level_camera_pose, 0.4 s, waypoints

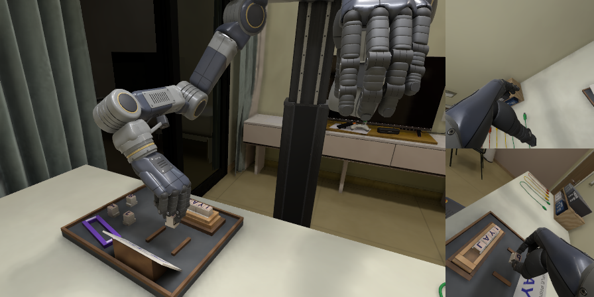R -100 315 451, -3 100 2, 90 4 -44, 5, tips 15 32 124, 16 59 126, 7 44 67, -9 40 60, -21 40 54. L 145 41 298, 0 100 0, 31 0 95, 96, tips 15 12 123, 21 -106 124, 4 -106 125, -13 -107 122, -28 -104 102. Base. Camera 395, 1 34 94, 100 -2 0
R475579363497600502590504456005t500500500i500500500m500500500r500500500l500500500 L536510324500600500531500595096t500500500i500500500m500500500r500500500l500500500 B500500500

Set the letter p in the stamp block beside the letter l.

R475576367494600505573508432000t501515495i502485495m500500497r499501498l500500498
